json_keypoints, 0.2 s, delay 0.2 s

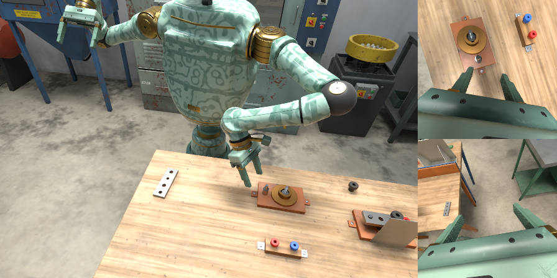R 321 -373 408, 71 19 -68, 33 -94 8, 110. L 336 338 97, 10 46 -88, 98 -20 0, 61. Base. Camera 912 454 750, -68 -34 -65, -46 89 2
{"right": {"points": [235.3, -396.0, 489.5, 299.0, -311.9, 403.0, 342.0, -434.2, 413.5]}, "left": {"points": [324.8, 282.7, 203.0, 376.2, 330.0, 97.3, 296.6, 346.4, 97.2]}, "base": [0.0, 0.0, 0.000]}

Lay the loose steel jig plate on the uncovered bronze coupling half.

{"right": {"points": [235.1, -396.2, 489.4, 298.9, -312.0, 403.0, 342.0, -434.2, 413.5]}, "left": {"points": [339.0, 197.6, 199.0, 404.9, 220.9, 92.5, 333.7, 267.9, 92.9]}, "base": [-0.1, 0.1, 0.000]}
